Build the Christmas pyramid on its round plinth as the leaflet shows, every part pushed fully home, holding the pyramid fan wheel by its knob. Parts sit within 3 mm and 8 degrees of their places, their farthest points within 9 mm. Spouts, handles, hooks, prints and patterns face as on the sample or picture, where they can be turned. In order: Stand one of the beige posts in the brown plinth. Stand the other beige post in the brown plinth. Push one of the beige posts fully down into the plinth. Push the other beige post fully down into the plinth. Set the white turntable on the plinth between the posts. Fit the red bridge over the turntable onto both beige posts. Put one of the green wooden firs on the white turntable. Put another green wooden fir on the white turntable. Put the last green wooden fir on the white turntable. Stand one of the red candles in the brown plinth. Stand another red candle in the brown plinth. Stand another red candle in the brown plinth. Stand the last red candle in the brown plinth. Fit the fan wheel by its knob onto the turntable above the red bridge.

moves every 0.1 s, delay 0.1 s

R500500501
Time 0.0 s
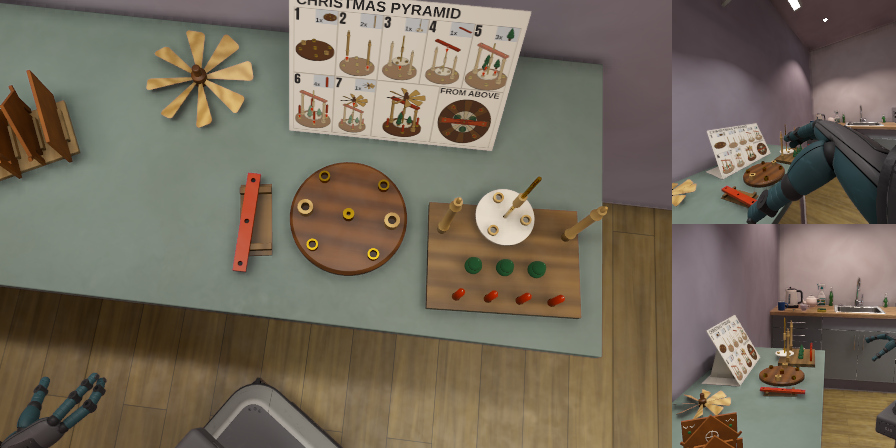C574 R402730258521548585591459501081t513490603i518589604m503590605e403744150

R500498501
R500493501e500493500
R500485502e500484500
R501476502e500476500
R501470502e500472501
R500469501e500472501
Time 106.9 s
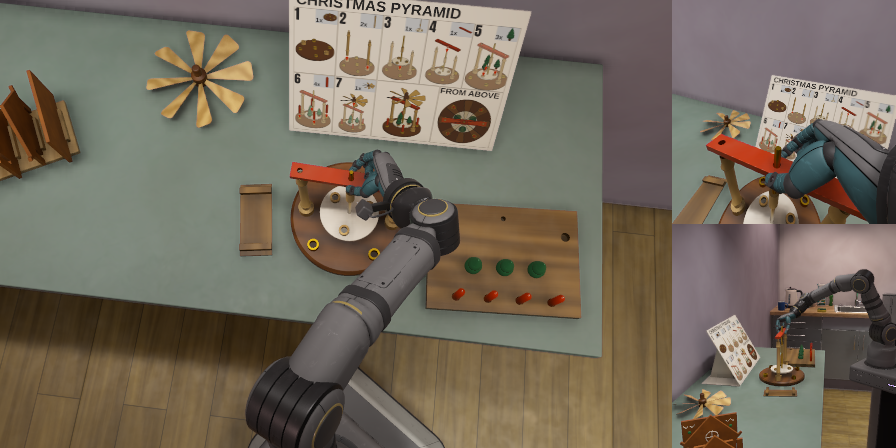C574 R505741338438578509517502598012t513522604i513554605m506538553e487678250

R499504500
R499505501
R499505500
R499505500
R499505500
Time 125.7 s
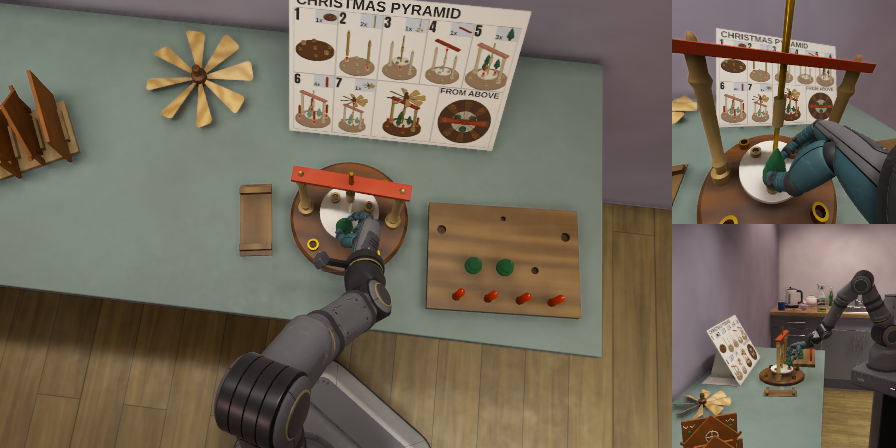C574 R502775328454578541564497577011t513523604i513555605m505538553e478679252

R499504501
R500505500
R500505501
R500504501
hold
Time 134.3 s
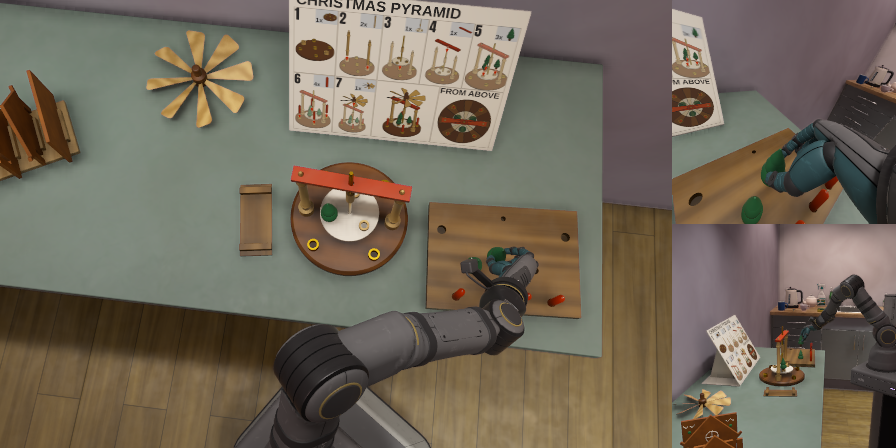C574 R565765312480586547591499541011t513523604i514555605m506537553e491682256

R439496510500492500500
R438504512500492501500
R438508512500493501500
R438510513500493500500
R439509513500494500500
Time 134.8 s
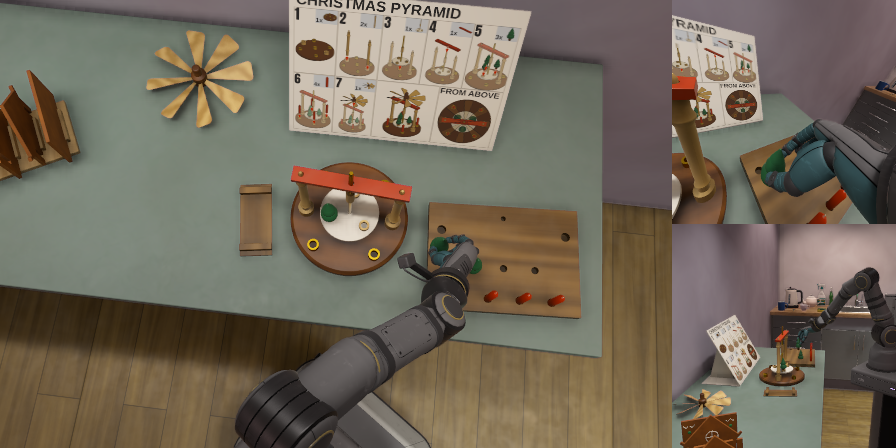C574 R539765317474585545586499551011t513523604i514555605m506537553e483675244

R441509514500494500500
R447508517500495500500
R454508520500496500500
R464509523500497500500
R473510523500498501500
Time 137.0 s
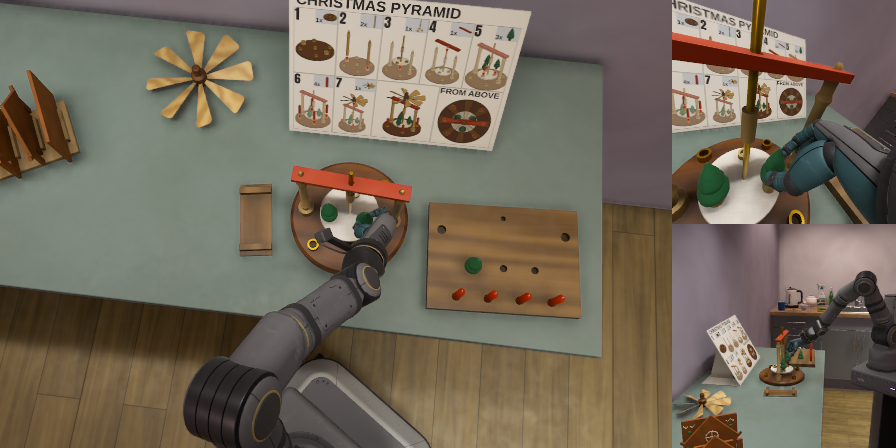C574 R512773330472586543582498558011t514523604i514555605m506537553e469679251

R499505500
R500505501
R500505501
hold
R498502499
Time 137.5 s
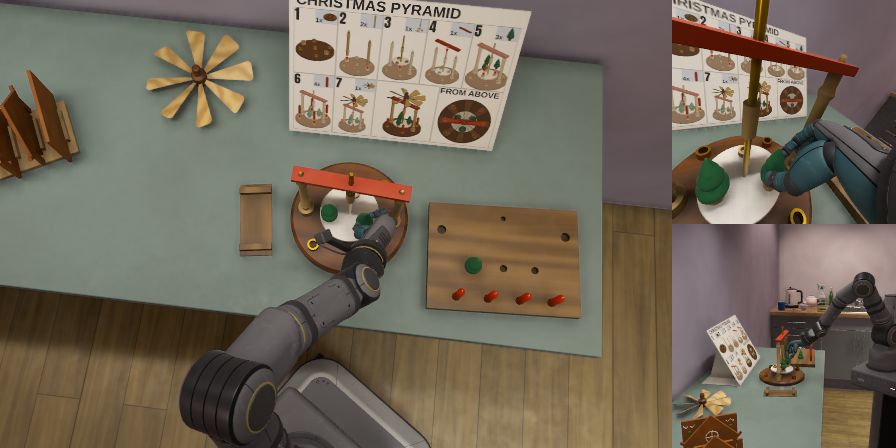C574 R512775330472586543582498558011t514523604i514555605m506537553e468681253

R496501498
R495501497
R494500496
R493500496
R493500497
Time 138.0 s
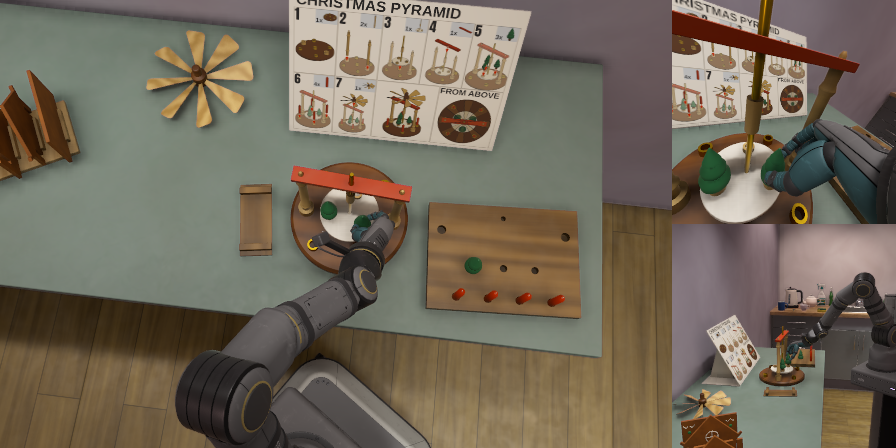C574 R510776329472586543582498558011t514523604i514555605m506537553e466681252

R493500498
R493500498
R493500498
R493500498
R492500499e491502498
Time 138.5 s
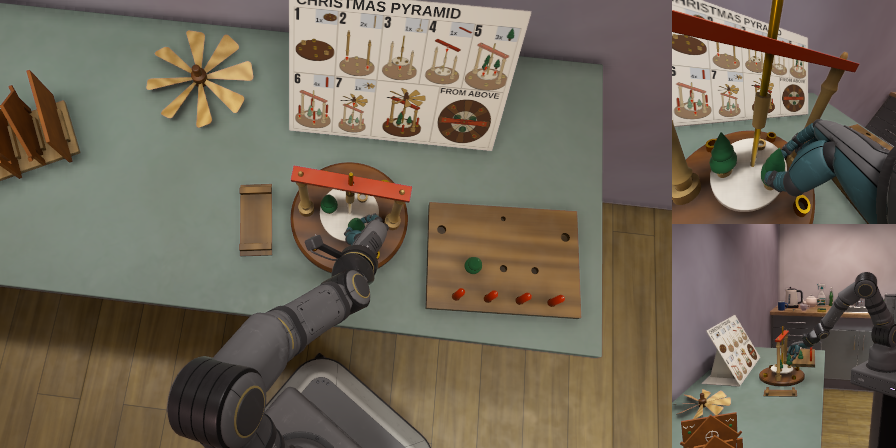C574 R507776328472586543582498558011t514523604i514555605m506537553e464680251

R492500500e490502498
R492500500e489503498
R492500500e491502498
R493500501e491502498
R494501501
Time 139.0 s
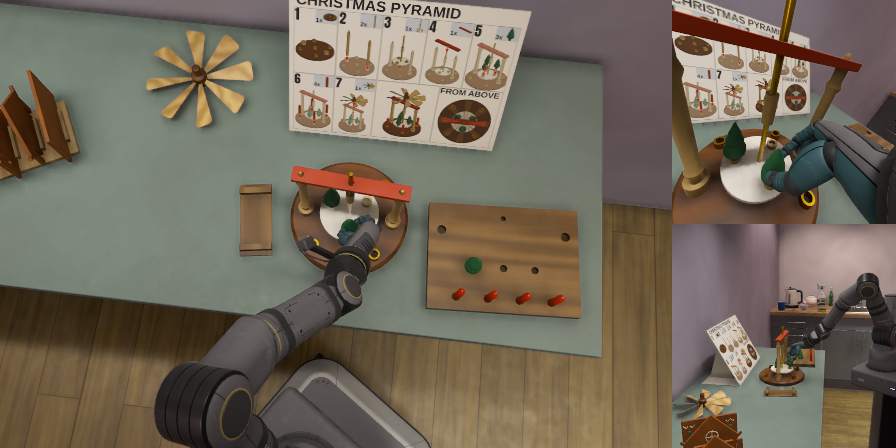C574 R504776327472586543582498558011t514523604i514555605m506537553e460682250

R497503501
R498505500
R499506500
hold
hold
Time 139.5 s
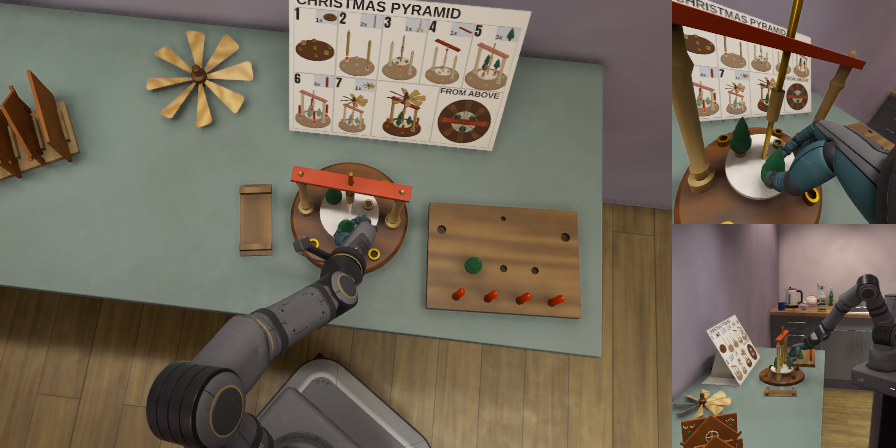C574 R503777327472586543582498558011t514523604i514554605m506537553e458683251

hold
hold
Re487508504
Re477515506
R500502501e468522507
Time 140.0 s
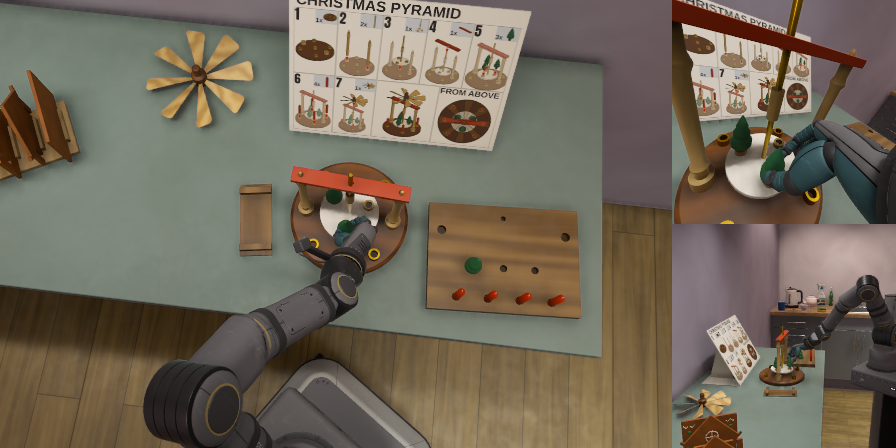C574 R503777327472586543582498558011t515523604i514554605m506537553e455685252

Re466527507
Re464532506
Re471528505
hold
hold
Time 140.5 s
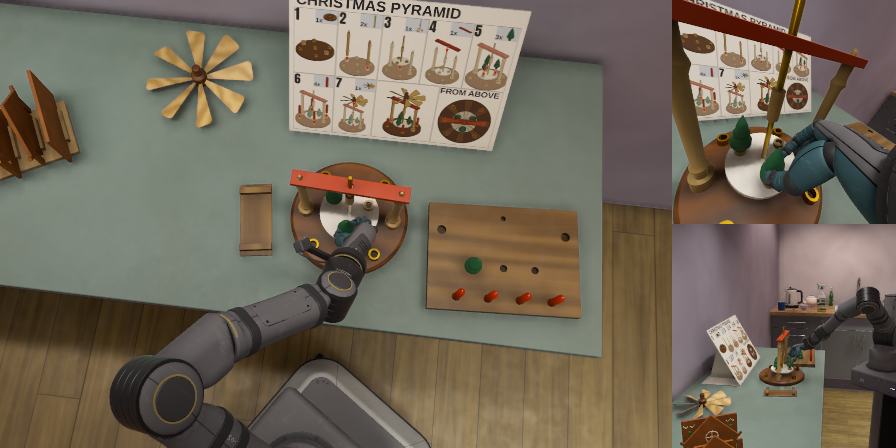C574 R503777327472586543582498558011t515523604i514554605m506537553e443695254

hold
hold
R499501501
R499500500501501499500t499517495i501484495
R497500500501504499500
R496500500501507499500
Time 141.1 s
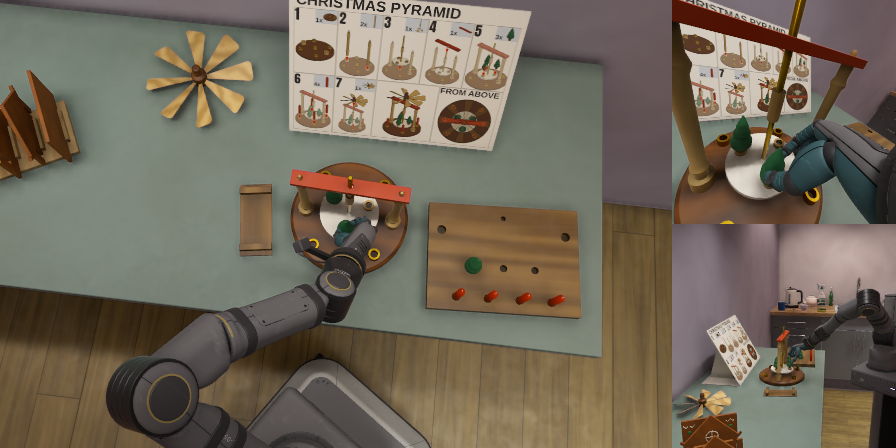C574 R503777327473586544582497557011t514523604i513555605m506537553e442696253

R494501501500511500500
R492501502500514500500
R491501503500517500500
R490501504501519500500
R489501504501521501500
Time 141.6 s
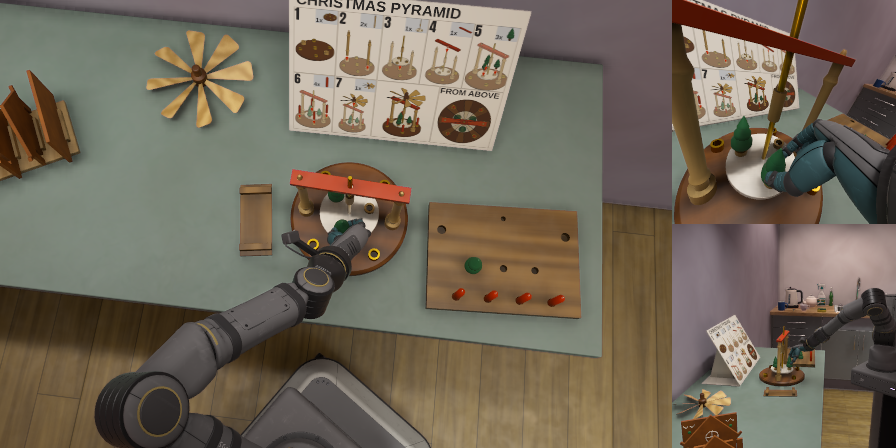C574 R500777328483585549592496538011t513523604i513555605m506537553e440694248

R489501505501522501500
R489501506501523501500
R489501507500523500500
R490501508500523500500e513493508
R491501508500522500500e515494512
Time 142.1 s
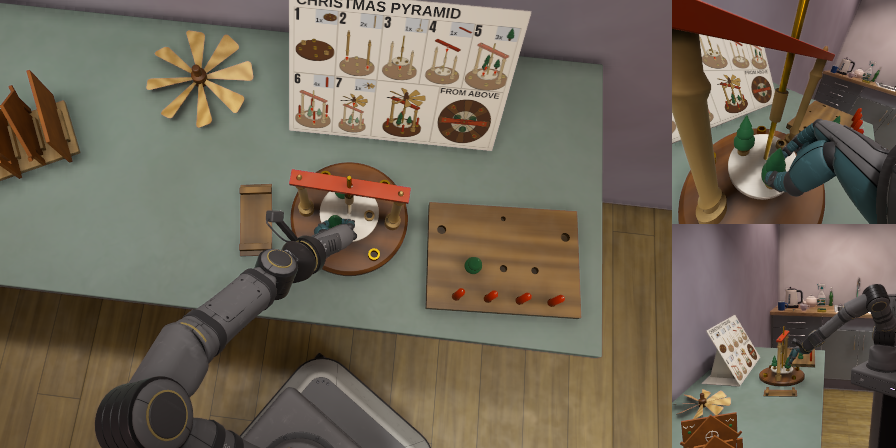C574 R497777330500585553600497506010t513523604i512555605m506537553e443691247

R492501508501520501500e515496513
R493501508501517501500e513499514
R495501507501515501500e510501513
R496500506501512501500e508502511
hold
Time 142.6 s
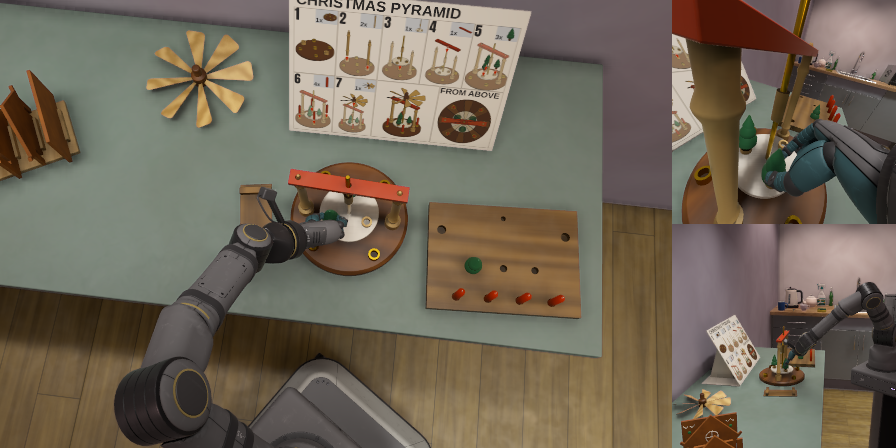C574 R495777333513584553598497479010t513523604i512555605m506537553e448690252

hold
R499501502500501500500
hold
hold
hold
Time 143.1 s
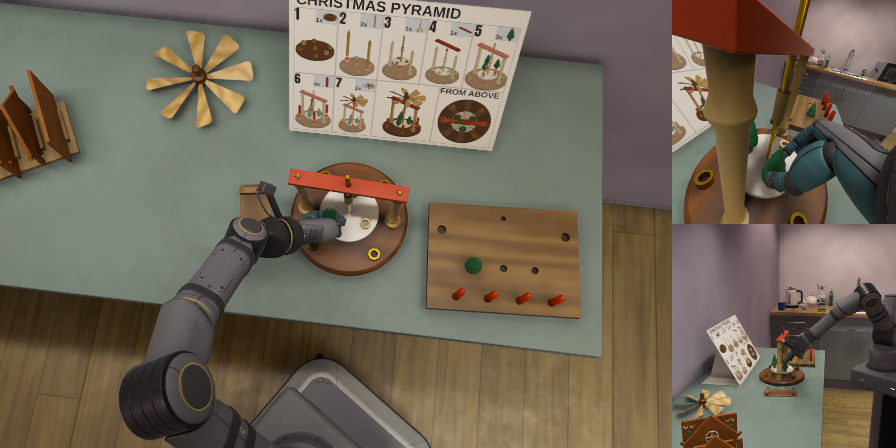C574 R494777333514584553597497477010t513523604i512555605m506537553e448690253

R500500500t500512497i502487496
Rt500504499i501496499e504497500
R499500499t500499500i500501500
R499500498t500499500i500501500e507495500
R498498494t500498500i500502500e505494496
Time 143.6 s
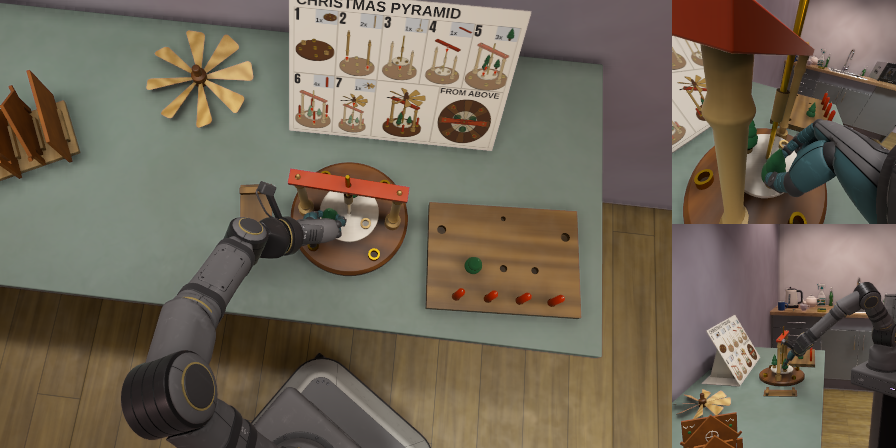C574 R494777333514584553597498478013t513521605i512557606m506537553e450689253

R498496490t500498500i500502500
R495492481t500494500i500505500m500500501
R496488473t500490500i500510500m500499505
R507486467500503500500t500490500i500510500m500499506
R522486466501506500500m500499506
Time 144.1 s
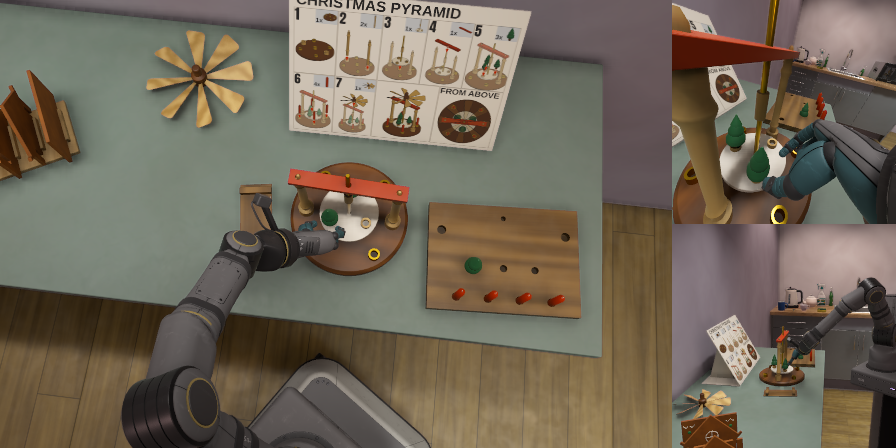C574 R493773324514584553597498477026t513513605i512566606m506536557e452683246

R541489472501509500500t500497500m500500505
R554493478502511499500e512493499
R562497483502512499500e508500508
R564499485502513499500e505504514
R565500486502514499500
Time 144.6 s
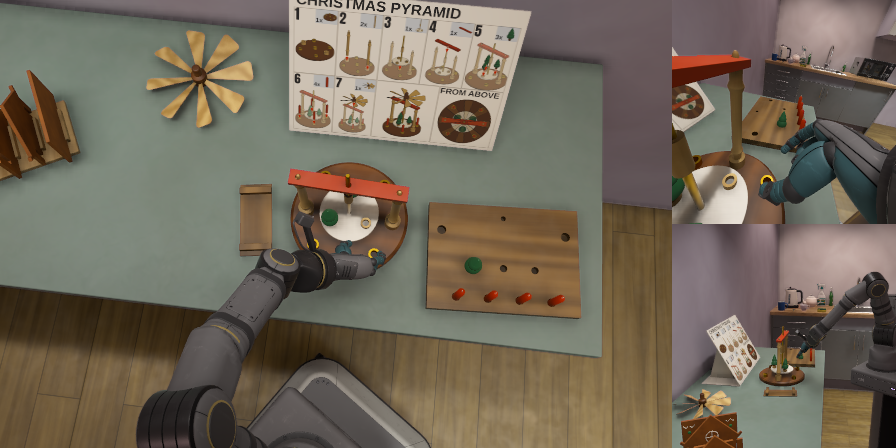C574 R516771314523582552593498462030t512510605i512569606m506536562e458680245

R565501486502514499500
R564503486503514499500
R563505486503514499500
R558509487503513499500
R552513490502512499500
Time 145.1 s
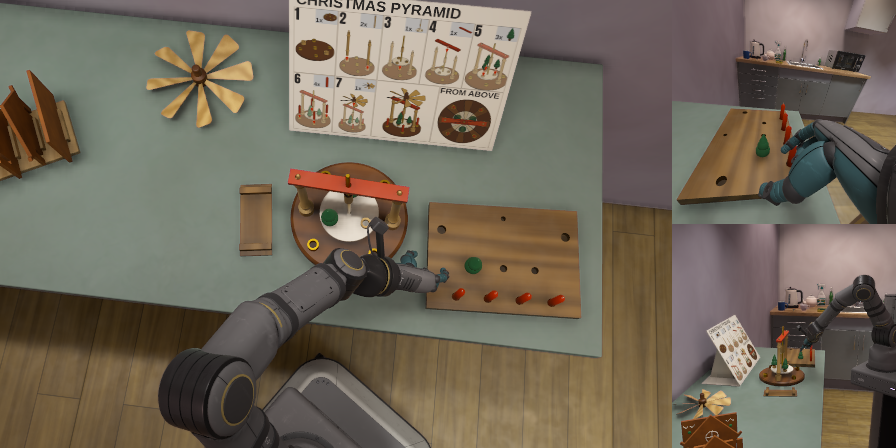C574 R544772308534580549583499444030t512510605i512569606m506536562e463685257

R542518494502510499500
R534520499501508500500
R523519504501506500500e510521525
R515516506501504500500
R507511505
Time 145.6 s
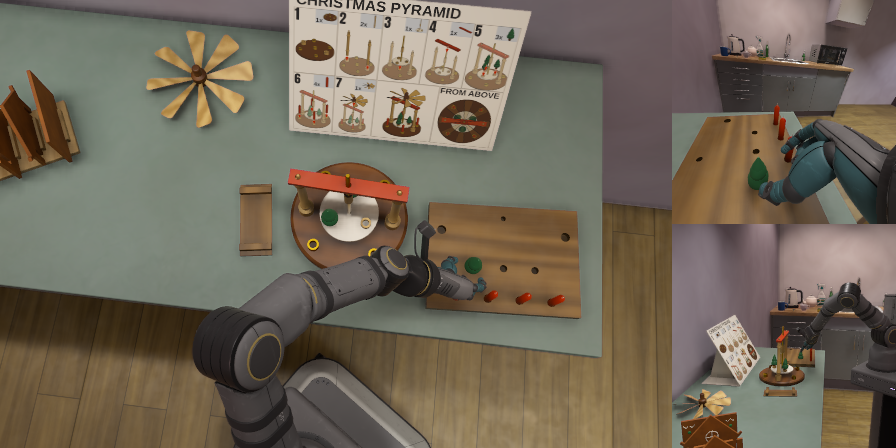C574 R558781308540579546575500434030t512510605i512569606m506536562e469693268

R503505503
hold
hold
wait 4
R506510506t500506500i500495500
R511519511
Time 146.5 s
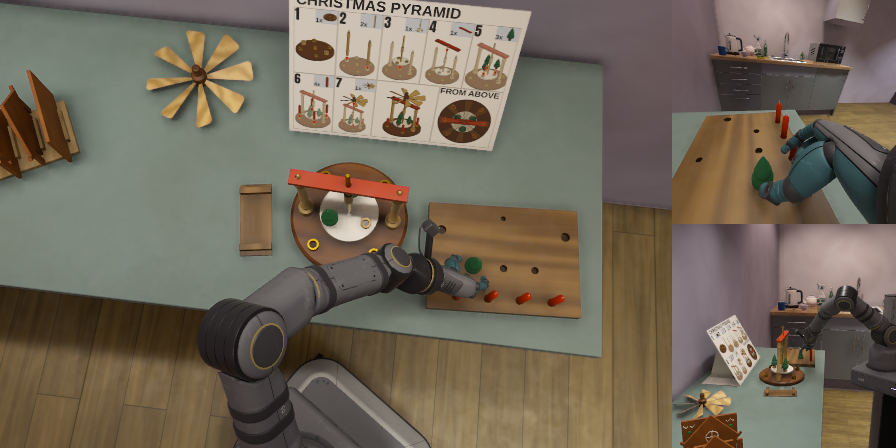C574 R559782309540579547575500434029t512511605i512568606m506536562e469695270

R511519511i500495500
R506512507t500505500i500494500
R502504503t500504500i500494500
Rt500504500i500494500
Rt500504500i500494500
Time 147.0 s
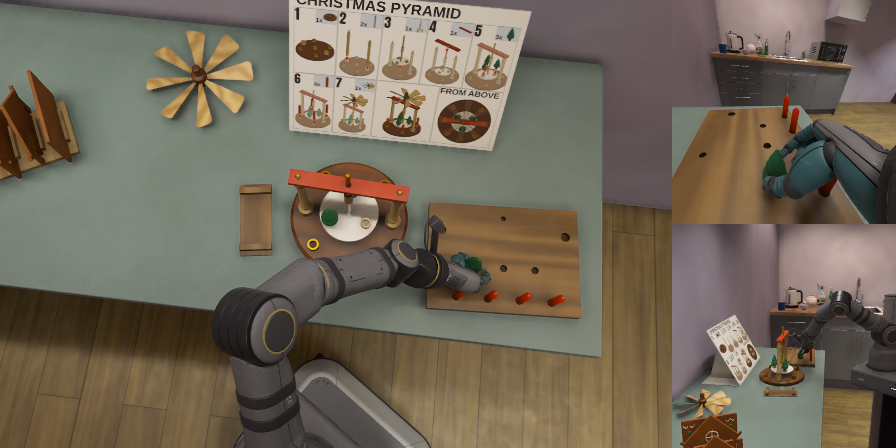C574 R562787312540579547575500434017t513518605i513559606m506536562e472700274

Rt500505500i500494500
Rt500505500i500494500
Rt500501500i500497500
Rt500504499i501494498
Rt501509498i502490497m500500498
Rt501512497i502488496m500500497
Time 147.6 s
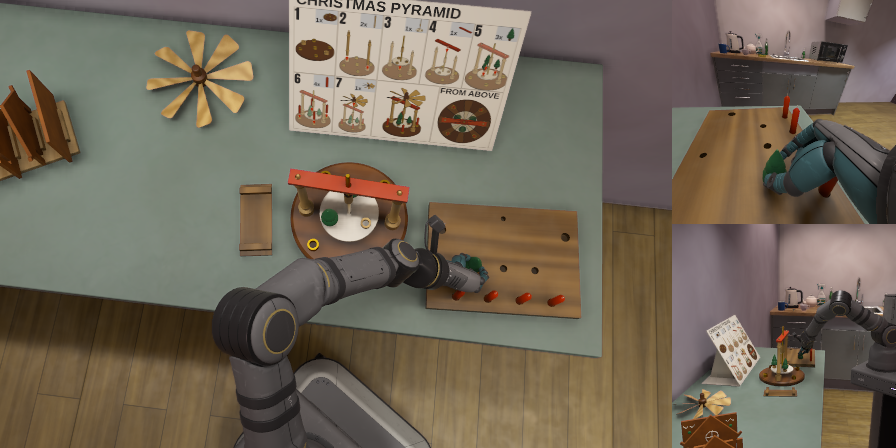C574 R562787312540579547575500434012t513520605i513554606m506536562e472700274

Ri502490497
Rt501513497i502489497m500500497
R499499500t501515496i502487496m500500497
R499494500t501517495i502484494
R499488500t502517495i502483494m500500497
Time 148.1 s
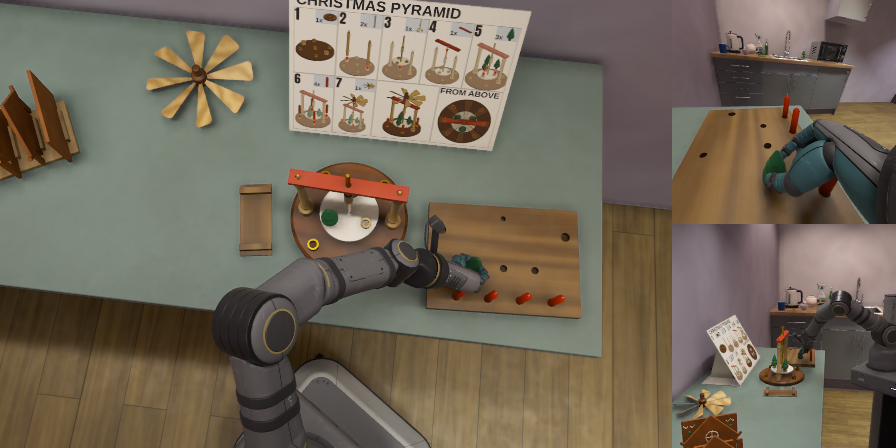C574 R562787312540579547575500434011t513522605i514554606m506537557e472700274

R499478500500499500500
R496471501500497500500t502517495m500500498
R487464502500492499500
R476462504500486499500m500501498
R464466505500482499500e476474465
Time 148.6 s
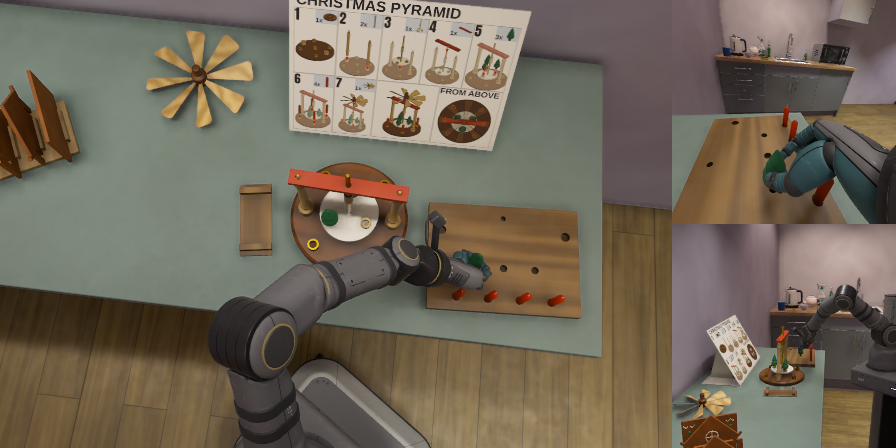C574 R560776312538579549579500439011t513522605i513554605m506537554e470690266

R455471507500479499500
R450477508500479499500
R448481509500478499500
R447485509500478499500
R446487509500478499500e476492465
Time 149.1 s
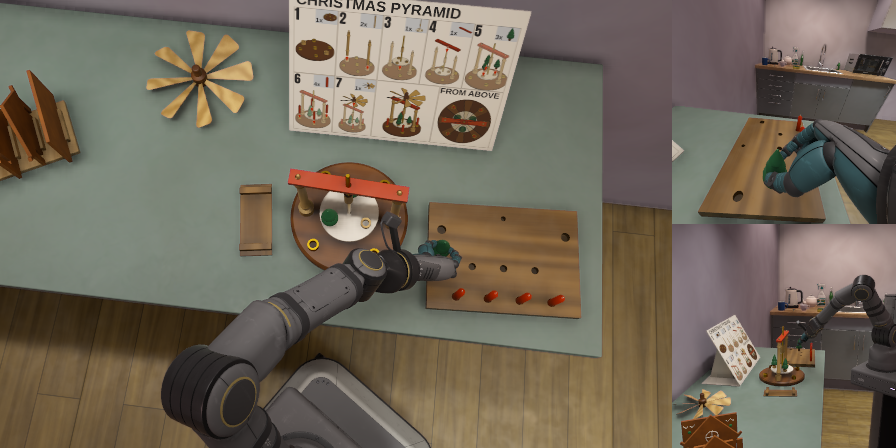C574 R540765315523578558594499466011t513522605i513554605m506538553e460682249

R444493510501478499500e472499470
R445500511501479499500e466508478
R452512515501481499500e454527495
R463521518500483500500e444548510
R476524523500486500500e450555520
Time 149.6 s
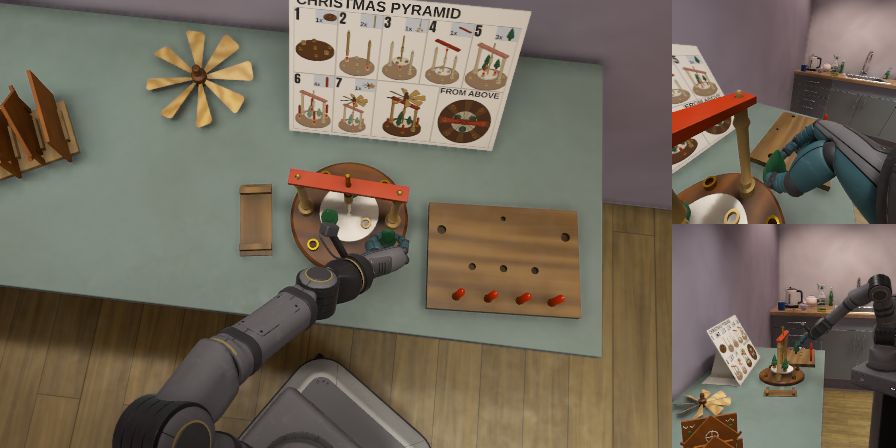C574 R515766321503577564600497498011t513522605i513554605m506538553e443688243

R486520526500489500500e467549523
R493514525500493500500e485532520
R497510521e497517516
R498506513e501506509
R499502506500499500500e502502504
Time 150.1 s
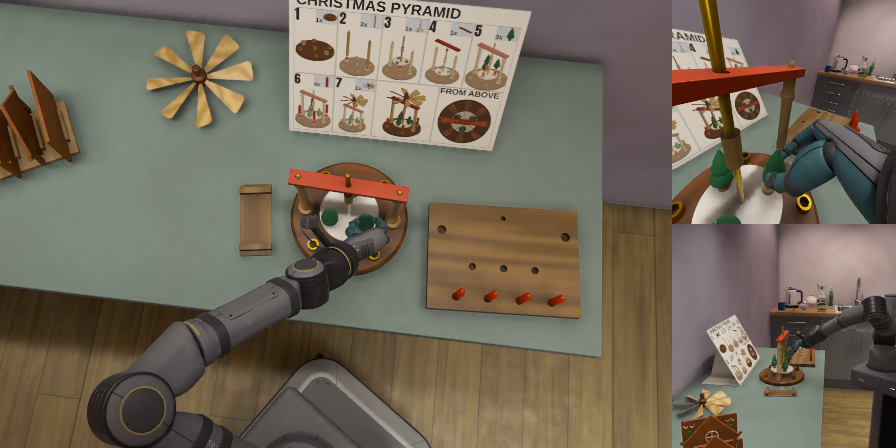C574 R511772330497577563600497508011t513522605i513554605m506538553e435702250

R500500502e500500501
hold
hold
hold
hold
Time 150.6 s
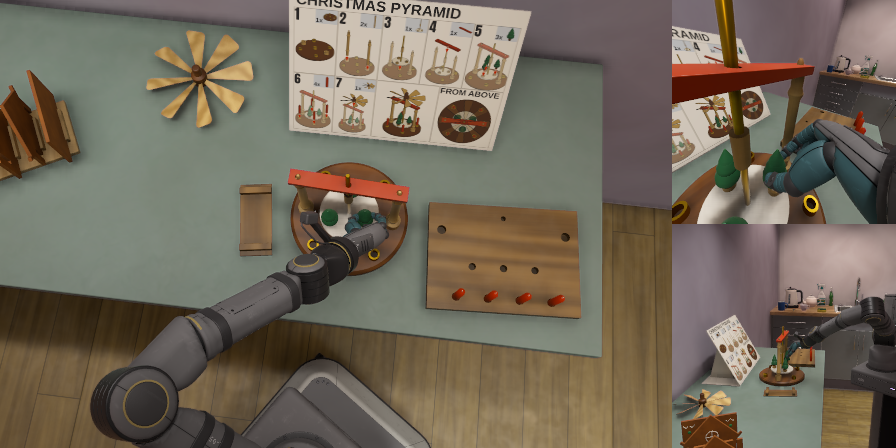C574 R511772331496577563600497509011t513522605i513554605m506538553e435702251

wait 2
R501500500
R502502500500500501500
R502503500
R501504500
R501504501499500500500
R500504501
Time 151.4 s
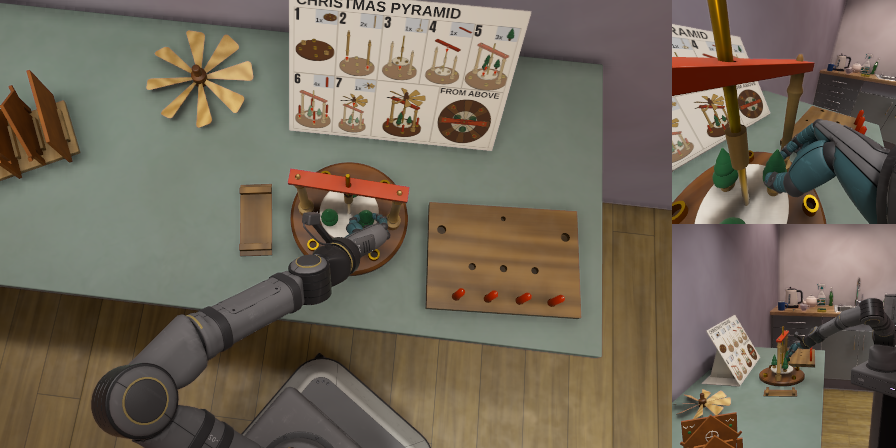C574 R512773331496577563600498509011t513522605i513554605m506538553e435703252

R500505501
R500505500
R500505500
hold
R499502499
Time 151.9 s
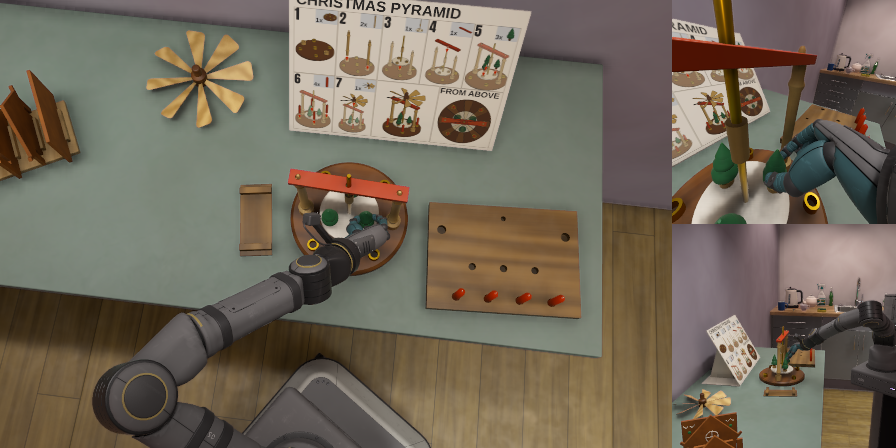C574 R512775331496578563600498509011t513522604i513554605m506538553e434705253

R498501498
R496501496
R495501496
R494501496
R494500496
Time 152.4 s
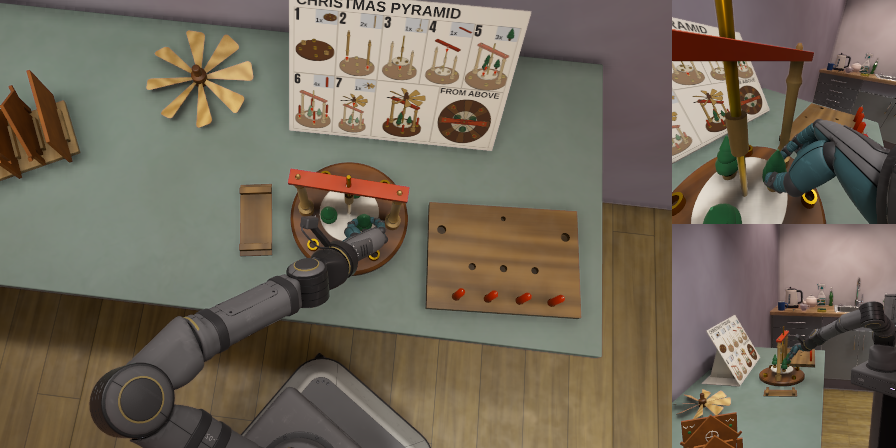C574 R510776329496578563600498509011t513522604i513554605m506538553e433706251

R494500496
R493500496
R493500497
R493500498
R493500498
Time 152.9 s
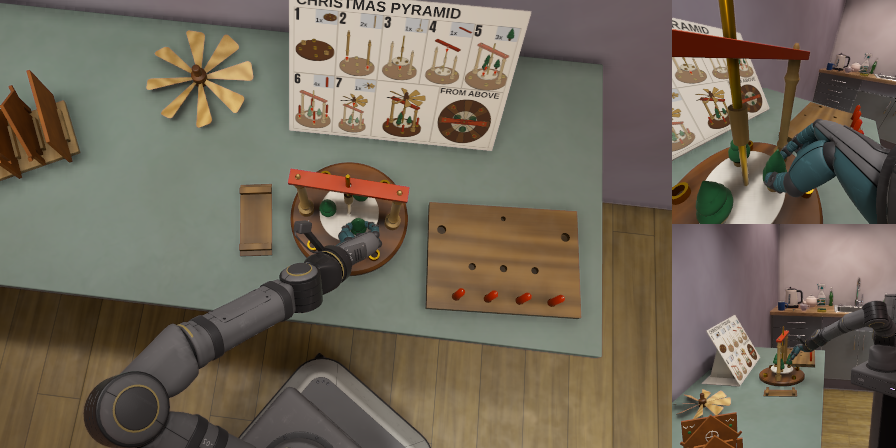C574 R508776328496578563600498509011t513522605i513554605m506538553e432705248

R493500499
R493500499
R493500499
R493500499
R493500500
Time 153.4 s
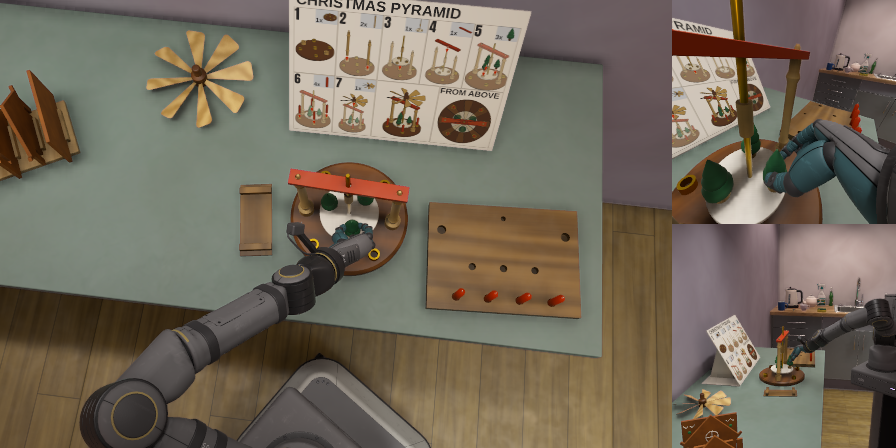C574 R505776327496578563600498509011t513522605i513554605m506538553e432703246

R493500501
R493500501
R495502501
R497504501
R499505501
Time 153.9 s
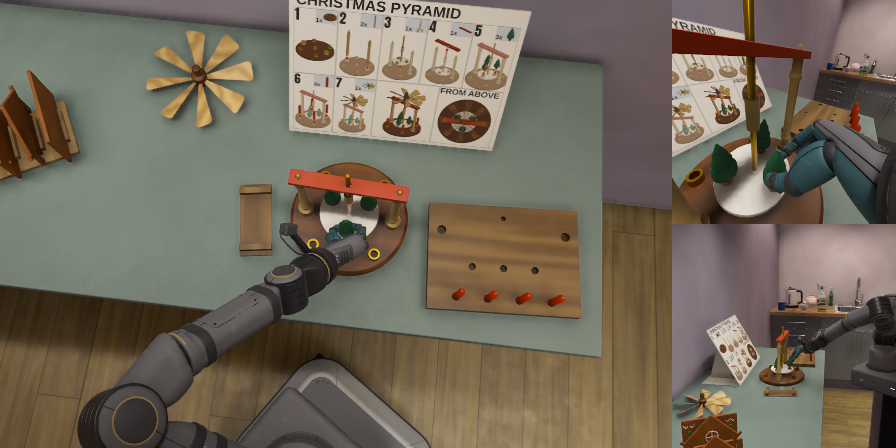C574 R502776327496578563600498509011t513522604i513554605m506538553e432701245

R500506501
Rt503517495
hold
R500500501
hold
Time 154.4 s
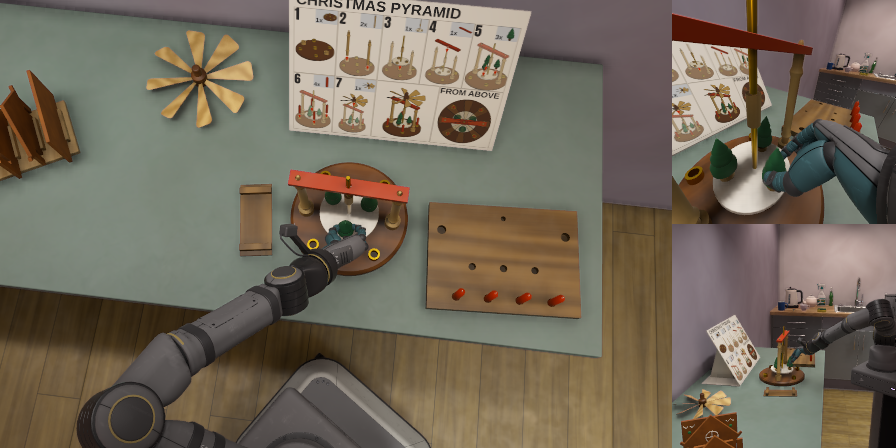C574 R502777327496578563600498509011t515522605i513554605m506538553e431703245

hold
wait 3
R499500501t500514496i502487496
R499499501t500505499i501495499
Rt500499500i500501500
R500498501t500499500i500501500
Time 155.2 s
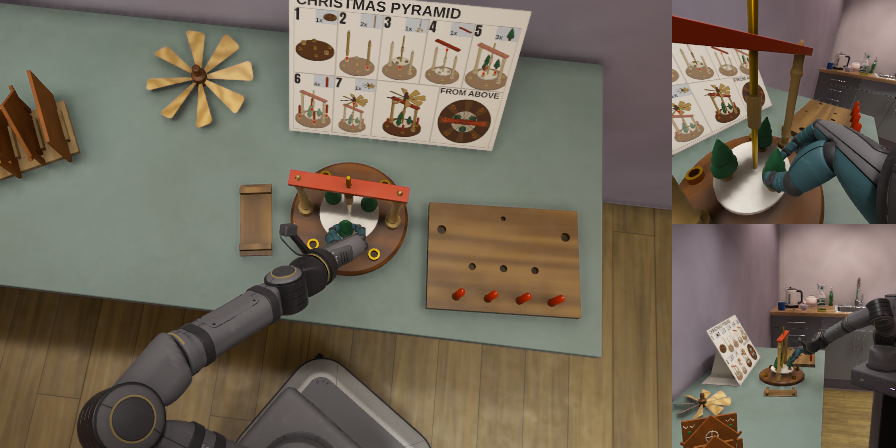C574 R502777327496578563600498509012t515522605i513554606m506538553e432702245

R500497501t500498500i500501500
R501495501t500498500i500502500
R501494501t500495500i500506500m500500501
R501494501t499490500i500511500m500499505
R501494502t499486500i500515500m500498506
